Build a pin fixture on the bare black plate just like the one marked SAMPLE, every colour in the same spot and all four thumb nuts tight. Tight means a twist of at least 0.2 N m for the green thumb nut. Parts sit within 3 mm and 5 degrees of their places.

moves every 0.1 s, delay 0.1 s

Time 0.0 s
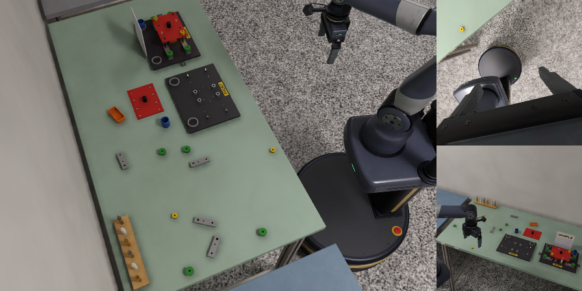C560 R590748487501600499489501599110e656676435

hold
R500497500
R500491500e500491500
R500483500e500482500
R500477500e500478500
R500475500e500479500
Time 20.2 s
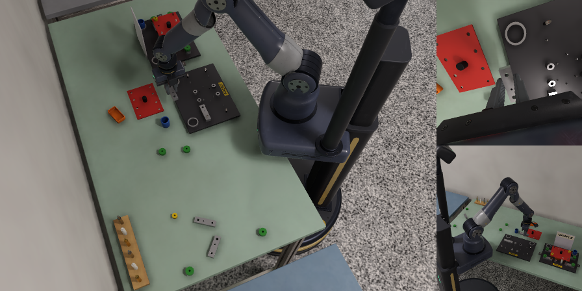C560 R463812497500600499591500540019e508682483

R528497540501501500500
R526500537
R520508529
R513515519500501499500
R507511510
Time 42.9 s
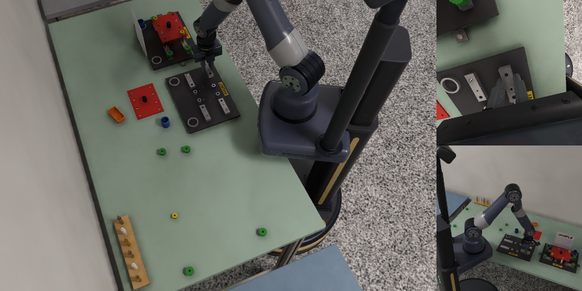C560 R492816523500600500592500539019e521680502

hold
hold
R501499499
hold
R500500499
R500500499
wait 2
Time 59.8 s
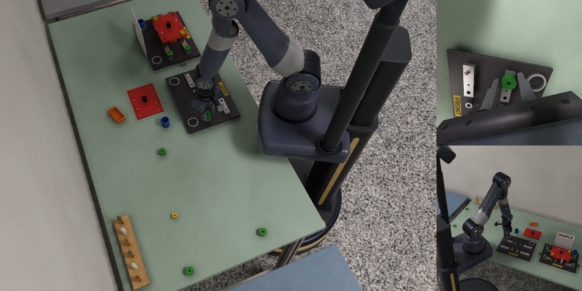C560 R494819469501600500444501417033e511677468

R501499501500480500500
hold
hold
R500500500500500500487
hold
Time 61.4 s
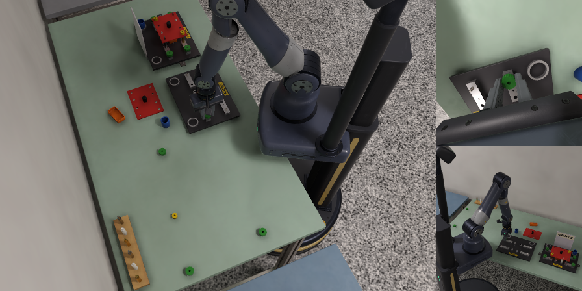C560 R494819469501600500404501471025e511677468

R501500500500555500500
R500500500500555500500
R500500500500555500500
R500500500500555500500
R500500500500555500500
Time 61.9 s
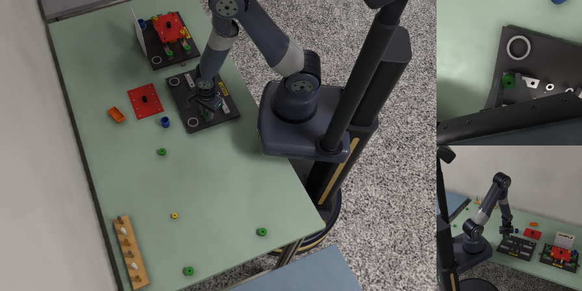C560 R494819469501600500426501568025e511677468

R500500500500556500500
R500500500500555500500
R500500500500555500500
R500500500500556500500
R500500500500555501500
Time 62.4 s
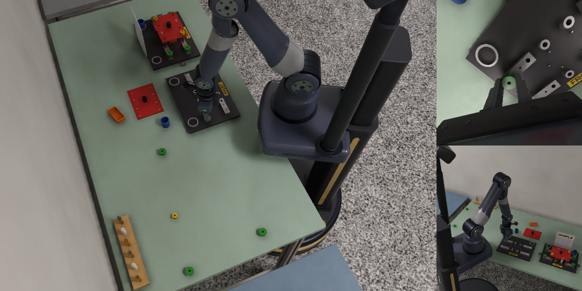C560 R494819469501600500522500597025e511677468

R500500501500554501500
R500500501500555500500
R500500501500555500500
R500500501500554500500
R500500501500554500500
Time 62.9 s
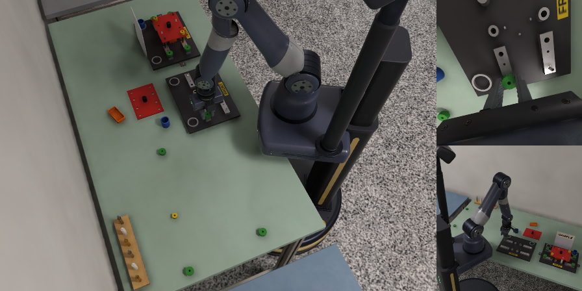C560 R494819469501600500596499529025e511677468

R500500501500555500500
R500500501500555500500
R501500501500555500500
R501500501500555500500
R501500501500555500500
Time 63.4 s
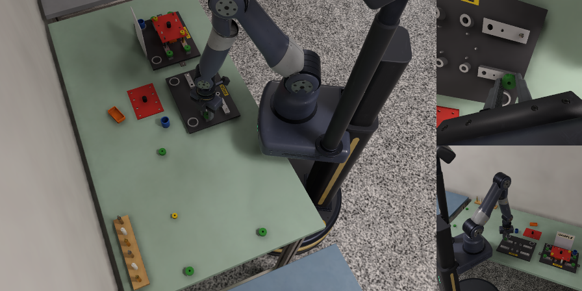C560 R494819469501600499574499433025e511677468

R501500501500555500500
R501500501500542500500
R501500501500521500500
hold
hold
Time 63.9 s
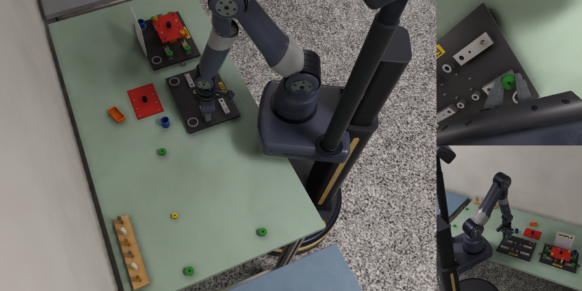C560 R494819469501600500513499401025e511677468

R501500500500500500510
R501500500500500500508
hold
hold
R500499501500496500500
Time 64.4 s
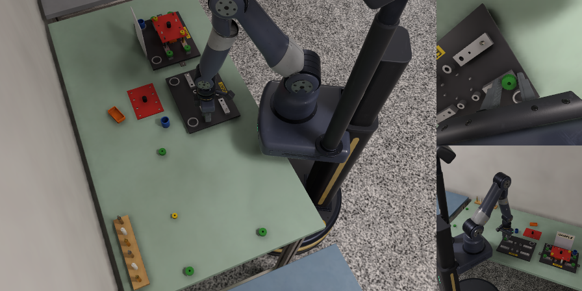C560 R494819469501600500512499401033e511677468

R500499501500476500500
R501500500500456500500
R501500500500447500500
R501499500500446500500
R500499500500445500500
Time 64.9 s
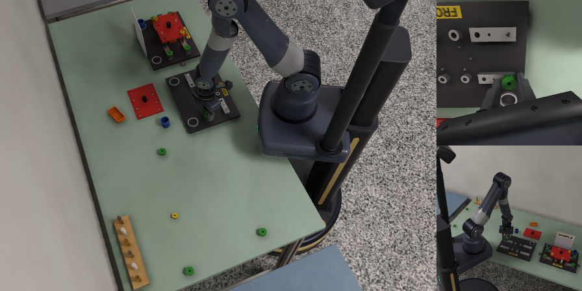C560 R494819469501600500578499437033e511677468

R501500500500445500500
R501500501500445500500
R501500501500446500500
R500499500500445500500
R500499500500445500500
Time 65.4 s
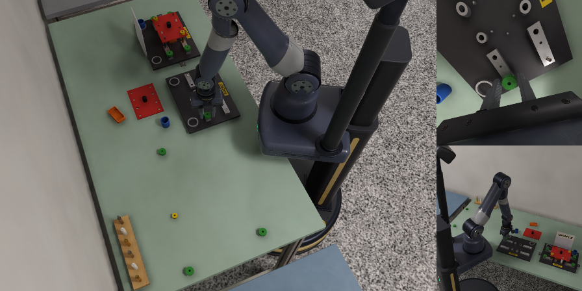C560 R494819469501600500594499535033e511677468

R500500500500445500500
R501500501499445500500
R501500501499445500500
R501499500500445500500
R501499500500446500500
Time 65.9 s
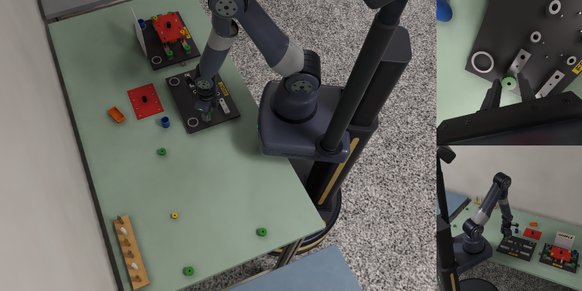C560 R494819469501600499526500596033e511677469

R500500500500445500500
R500500501500445500500
R501500500500444500500
R501499500500446501500
R501499500500446501500
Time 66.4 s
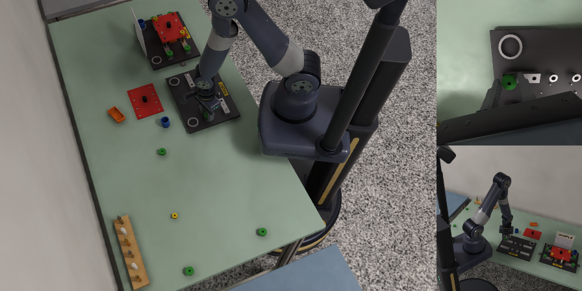C560 R494819469501600500429501571033e511677468

R500500501500446500500
R500500501500445500500
R501500500500445500500
R501499500500445500500
R501499500500445500500
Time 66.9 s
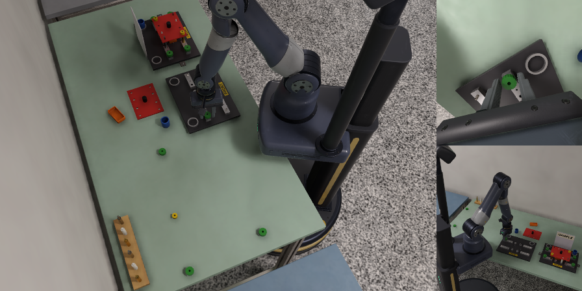C560 R494819469501600500403501476033e511677468

R500500501500445501500
R501500500500445500500
R501500500500448500500
R500499500500469500500
R500499501500489500500
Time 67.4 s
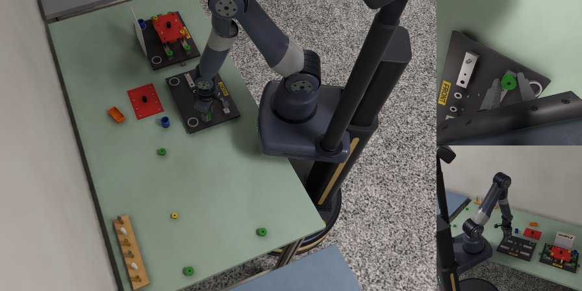C560 R494819469501600500466500406033e511677468

hold
R501500500500501500487
R501500500
hold
hold
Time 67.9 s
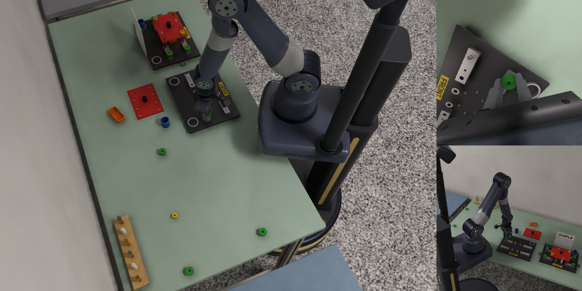C560 R494819469501600500470500405025e511677468

R501500500500504501500
R501500500500523501500
R501500500500543500500
R501500500499553500500
R501500500499555500500
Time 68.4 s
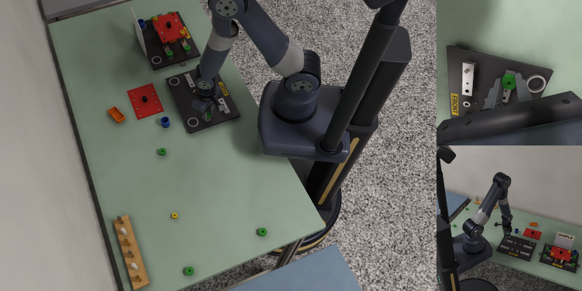C560 R494819469501600500432501427025e511677468

R501500500500555500500
R500500500500555499500
R500500500500554500500
R500500500500555500500
R500500500500555500500
